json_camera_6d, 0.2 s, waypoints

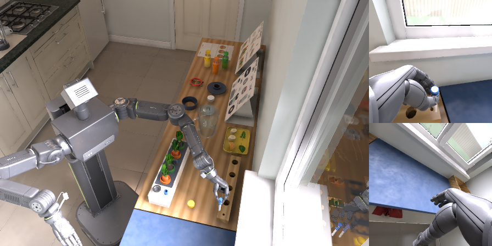R -449 456 1229, 0 70 72, 72 49 -49, 81, tips 13 -10 103, 18 89 104, 3 90 105, -11 90 102, -24 88 86. L 171 360 1454, -4 99 10, -100 -5 6, 11, tips 12 -27 104, 20 -51 106, 4 -50 105, -8 -33 49, -18 -33 45. Base. Camera 2306, 0 -70 -71
{"right": {"position": [-0.449, 0.456, 1.229], "rotation": [0.693, -0.518, 0.502, 0.721, 0.494, -0.486], "gripper": 0.081, "thumb": [0.013, -0.010, 0.103], "index": [0.018, 0.089, 0.104], "middle": [0.003, 0.090, 0.105], "ring": [-0.011, 0.090, 0.102], "little": [-0.024, 0.088, 0.086]}, "left": {"position": [0.171, 0.360, 1.454], "rotation": [-0.063, 0.100, -0.993, -0.997, -0.046, 0.059], "gripper": 0.011, "thumb": [0.012, -0.027, 0.104], "index": [0.020, -0.051, 0.106], "middle": [0.004, -0.050, 0.105], "ring": [-0.008, -0.033, 0.049], "little": [-0.018, -0.033, 0.045]}, "base": [0.000, 0.000, 0.000]}

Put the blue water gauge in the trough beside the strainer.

{"right": {"position": [-0.449, 0.455, 1.230], "rotation": [0.693, -0.516, 0.504, 0.721, 0.494, -0.487], "gripper": 0.081, "thumb": [0.013, -0.010, 0.103], "index": [0.018, 0.089, 0.104], "middle": [0.003, 0.090, 0.105], "ring": [-0.011, 0.090, 0.102], "little": [-0.024, 0.088, 0.086]}, "left": {"position": [0.124, 0.342, 1.460], "rotation": [-0.216, 0.080, -0.973, -0.960, -0.199, 0.197], "gripper": 0.000, "thumb": [0.015, -0.039, 0.101], "index": [0.019, -0.044, 0.104], "middle": [0.004, -0.045, 0.103], "ring": [-0.008, -0.034, 0.047], "little": [-0.018, -0.034, 0.044]}, "base": [0.000, 0.000, 0.000]}
